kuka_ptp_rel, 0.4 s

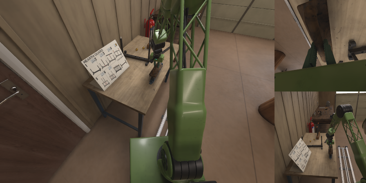R joints 1 37 113 -16 26 -136, 796 -37 858, 7 -12 -99, 51 86 -7, 21. Torso joints 573. Base. Camera 13 192 1487, 62 -4 -78, -6 -100 0

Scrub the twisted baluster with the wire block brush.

PTP_REL {A1 1.74, A2 1.97, A3 -5.61, A4 1.66, A5 3.18, A6 -3.61}
GRIP(0.0)
